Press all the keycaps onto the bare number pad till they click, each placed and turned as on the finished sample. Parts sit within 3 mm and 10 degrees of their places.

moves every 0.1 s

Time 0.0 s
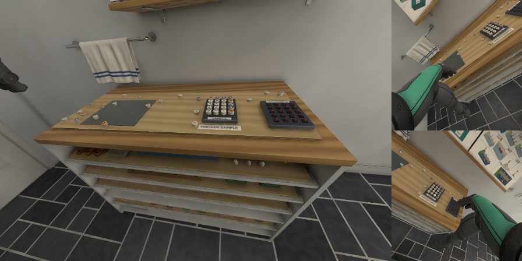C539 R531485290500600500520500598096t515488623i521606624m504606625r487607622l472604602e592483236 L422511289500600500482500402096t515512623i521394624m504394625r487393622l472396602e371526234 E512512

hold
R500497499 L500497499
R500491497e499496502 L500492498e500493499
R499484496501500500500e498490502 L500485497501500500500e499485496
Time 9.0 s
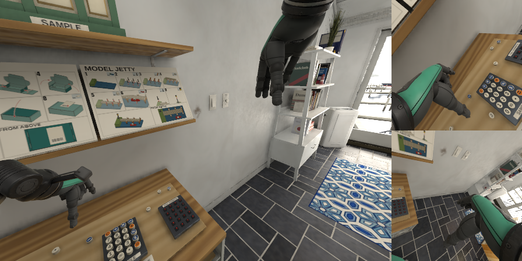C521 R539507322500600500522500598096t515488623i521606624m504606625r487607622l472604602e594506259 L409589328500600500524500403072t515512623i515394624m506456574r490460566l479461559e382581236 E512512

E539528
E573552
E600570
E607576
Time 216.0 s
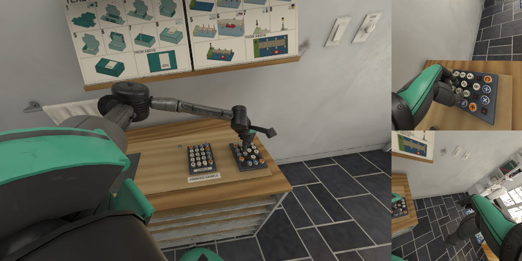C541 R584499291500600500569500573096t515488623i521606624m504606625r487607622l472604602e598498208 L548615352494600494433491427011t516472625i515435626m506457574r490460566l479461560e451540336 E543534

L496489509505500496500i500499500
L495491510505500495500i500499500
L496494508504500496500
L497497504
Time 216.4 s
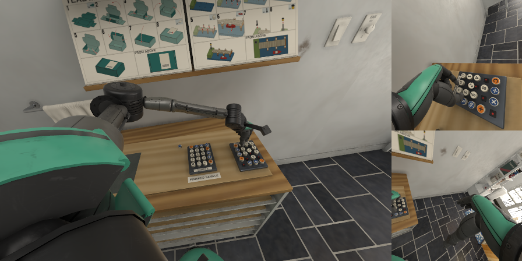C541 R584499291500600500569500573096t515488623i521606624m504606625r487607622l472604602e599498208 L546611355500600500432500426013t515473625i515434625m506457574r490460566l479461560e447540335 E543534

L499499501
hold
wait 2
L500500500500502500500t500498500i500502500
L501500499500506500500t501493499i501506499m500500499r500500499l500500499
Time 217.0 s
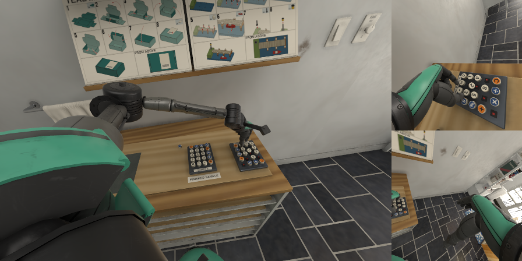C541 R584499291500600500569500573096t515488623i521606624m504606625r487607622l472604602e599498208 L546611355500600500432500427012t515473625i515434625m506457574r490460566l479461560e446540335 E543534

L503501499501514500500t500497500i500502500m500499500r500500501l501500500
L505501498500523500500t500497499i500503499r500500501e497495500
L506501497500532500500t500494498i501506498m500500499r500499499l500500499e498494500
L507500496500537499500t500501500i500500501m500500501r499500500l499500500e502495501
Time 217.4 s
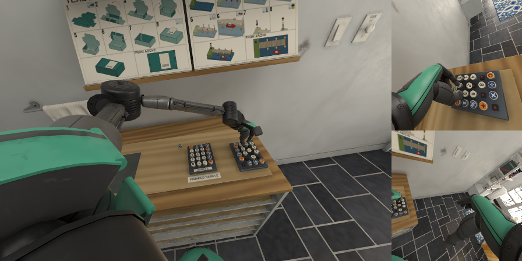C541 R584499291500600500569500573096t515488623i521606624m504606625r487607622l472604602e599498208 L548612355499600500414499449004t515467624i516439624m506456574r490460566l479461559e445538335 E543534

L506501496500536499500i500498501l500500501
L505501497500530499500i499497501m500500501r500500501l500500501
L504500498500520499500
L503500499500511500500
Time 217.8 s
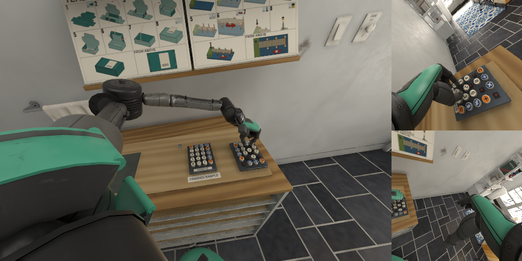C541 R584499291500600500569500573096t515488623i521606624m504606625r487607622l472604602e598498208 L550612353500600500401500488007t515469624i515438625m506456574r490460566l478461560e447538335 E543534

hold
hold
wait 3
L500501499
L501502498500501500500
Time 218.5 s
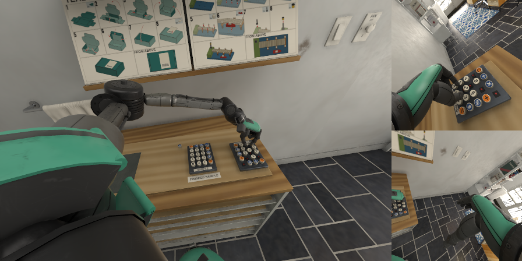C541 R584499291500600500569500573096t515488623i521606624m504606625r487607622l472604602e598498208 L551612353500600500400500492007t515469624i515438625m506456574r490460566l478461560e447539335 E543534

L502504497
L502505497
L502505497
L502505497
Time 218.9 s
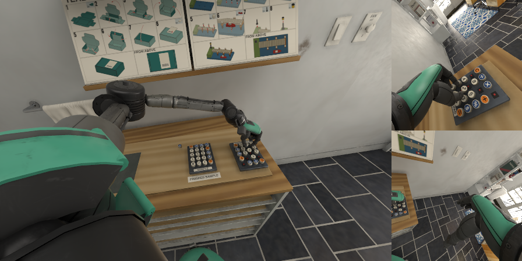C541 R584499291500600500569500573096t515488623i521606624m504606625r487607622l472604602e598498208 L551614352500600500400500493007t515469624i515438625m506456574r490460566l478461560e448539335 E543534

L502504497
L502505498
L501505498
L500506499
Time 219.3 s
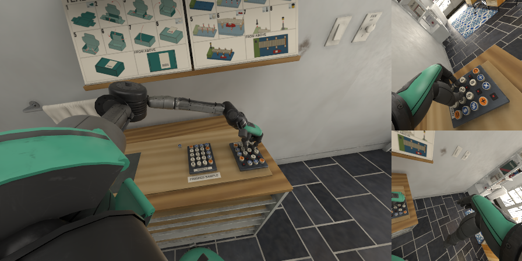C541 R584499291500600500569500573096t515488623i521606624m504606625r487607622l472604602e598498208 L552616351500600500400500493007t515469624i515438625m506456574r490460566l478461560e449540335 E543534

L500506499
L500506500
L500505500
L500504500
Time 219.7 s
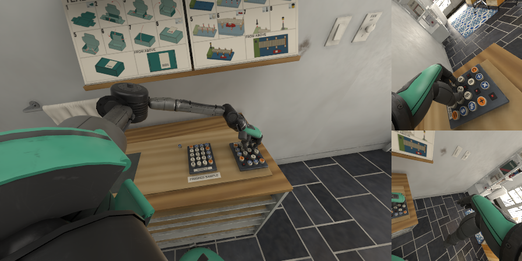C541 R584499291500600500569500573096t515488623i521606624m504606625r487607622l472604602e598498208 L552618351500600500400500493007t516469624i515438625m506456574r490460566l478461560e450541335 E543534

L500504500t499500500
L499505500
hold
L500500500
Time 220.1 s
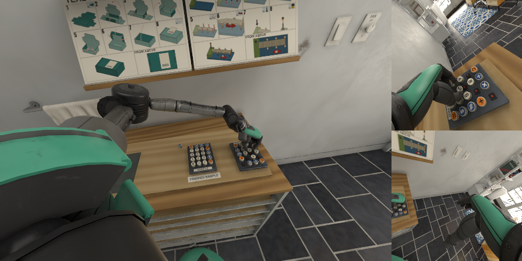C541 R584499291500600500569500573096t515488623i521606624m504606625r487607622l472604602e598498208 L552619351500600500400500493006t516467624i515438625m506456574r490460566l478461560e450542336 E543534

Lt498502501
Lt498503501
hold
hold
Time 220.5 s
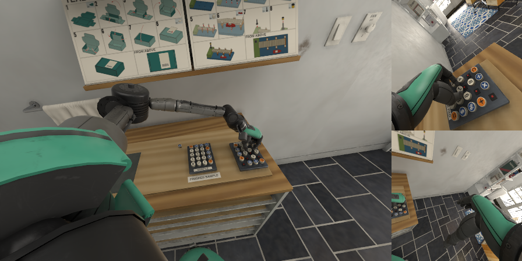C541 R584499291500600500569500573096t515488623i521606624m504606625r487607622l472604602e598498208 L552619351500600500400500493006t516468624i515438625m506456574r490460566l478461560e450542335 E543534

hold
L499501500t498503501
L499502500501500500500
L499503500
L499504501t498504500
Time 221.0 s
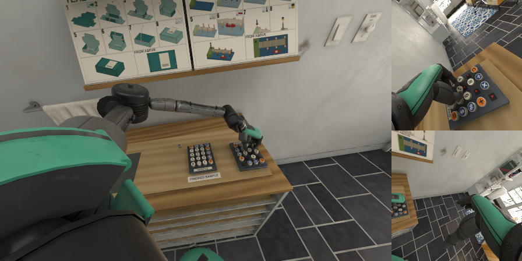C541 R584499291500600500569500573096t515488623i521606624m504606625r487607622l472604602e598498208 L552619351500600500400500493006t515468625i515438625m506456574r490460566l478461560e450542336 E543534

hold
L499504501
Lt497504501
Lt497504501
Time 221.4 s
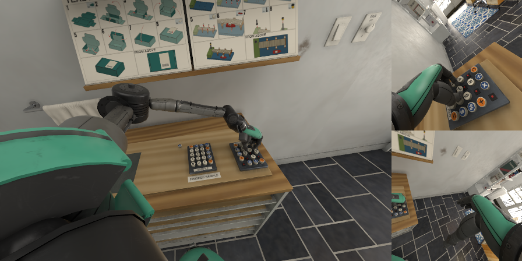C541 R584499291500600500569500573096t515488623i521606624m504606625r487607622l472604602e598498208 L553619351500600501400500493006t516468624i515438625m506456574r490460566l478461560e450542336 E543534

hold
L499503500t499503500i501505500
L499502500t499502500
L499501500t499501500i500501500
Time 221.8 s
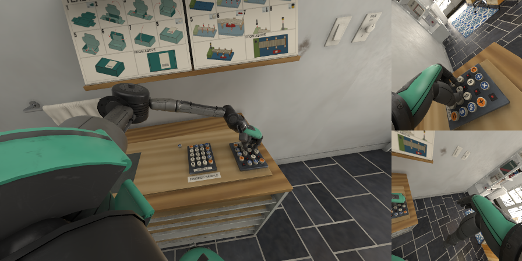C541 R584499291500600500569500573096t515488623i521606624m504606625r487607622l472604602e598498208 L553619351500600501400500493006t515469624i516440626m506456574r490460566l478461560e450542335 E543534

Lt500496499i500503498m500500499r500500499l501500499
Lt500493499i500506498m500500497r500500497l501500497
Li501506498
Lm500500497r500500497l500500497
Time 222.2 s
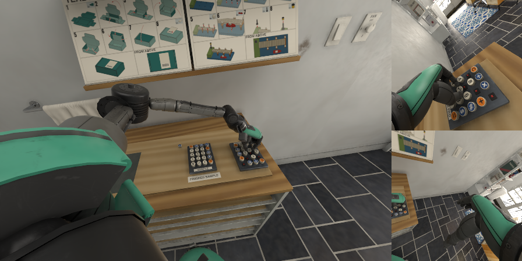C541 R584499291500600500569500573096t515488623i521606624m504606625r487607622l472604602e598498208 L552619351500600501400500493004t516467624i516440625m507456572r490460563l479461557e450542335 E543534

Lm500500497r500500497l500500498
Lm500500497r500500497l500500498
Lt500494498i501505498m500500497l500499498
hold
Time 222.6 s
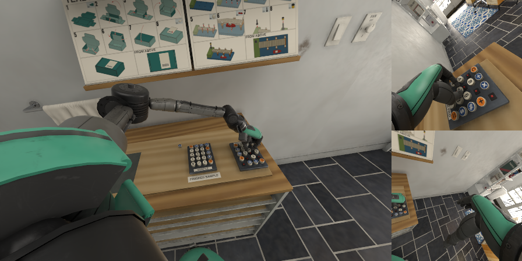C541 R584499291500600500569500573096t515488623i521606624m504606625r487607622l472604602e598498208 L552619351500600501400500493000t516464623i516443624m507456568r490460560l479460554e450542335 E543534

Lm500500497r500499498l500499498
Lt500495499i500504500m500500497
Lm500500497r500499498l500499498
L500499501i500504499m500499497r499499498
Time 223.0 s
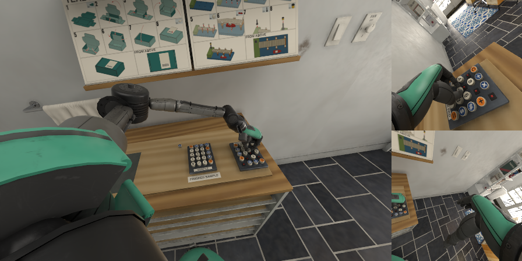C541 R584499291500600500569500573096t515488623i521606624m504606625r487607622l472604602e598498208 L552619351500600501400500493000t516464624i516444625m507456565r490459558l478459552e450542335 E543534

L500497500t500493498i501506498l500499498
L500496500r500499498
L500494500t500495499i500502500r500499499
L500491500t501497499i500501500m500501502r500499501l501501501
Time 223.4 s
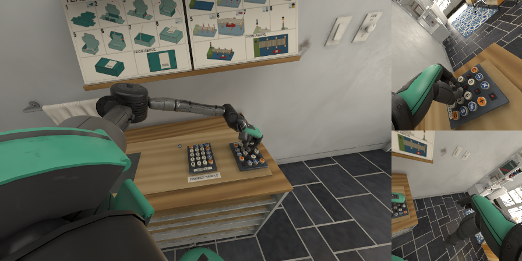C541 R584499291500600500569500573096t515488623i521606624m504606625r487607622l472604602e598498208 L552618351500600501400500493000t515464624i516444625m507455563r490458556l478458551e450541335 E543534

L500489500m500501503r500500503l501501503
L500490500m500501503
L500491500i500503499m500500503r500501502
L500493499
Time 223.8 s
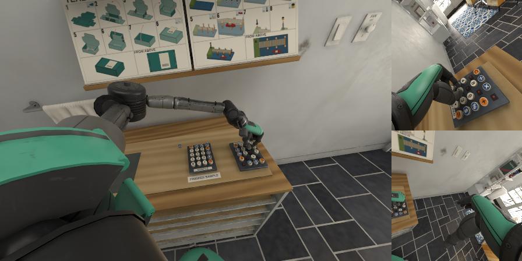C541 R584499291500600500569500573096t515488623i521606624m504606625r487607622l472604602e598498208 L552614351500600501400500493000t515465624i516443625m507456567r490458560l479459554e449540335 E543534

L500495499
hold
hold
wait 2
L498500501500498500500
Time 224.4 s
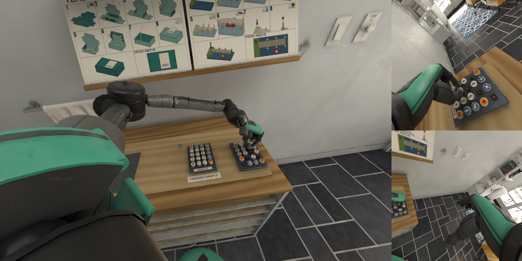C541 R584499291500600500569500573096t515488623i521606624m504606625r487607622l472604602e598498208 L552613351500600501400500493000t515465624i516443625m507456568r490459560l479459554e448540335 E543534

L494500503499494500500
L489500505499490499500
L483500507499485499500
L478500508499480500500
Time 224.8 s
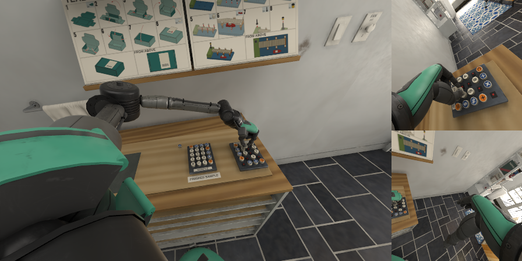C541 R584499291500600500569500573096t515488623i521606624m504606625r487607622l472604602e598498208 L547613353501600499403501476000t515465624i516443625m507456568r490459560l479459554e444539335 E543534

L475500510498477500500
L473500510498475499500
L473501511498475499500
L473501511498475499500e482498494
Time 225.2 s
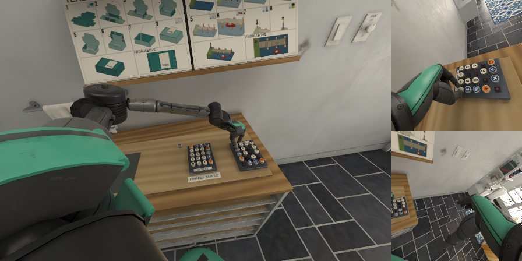C541 R584499291500600500569500573096t515488623i521606624m504606625r487607622l472604602e598498208 L538613357502600498414501449000t515465624i516443625m507456568r490459560l479459554e435539332 E543534

L473501511498474499500
L473500510499474499500
L474500510499476499500
L476501509499478499500
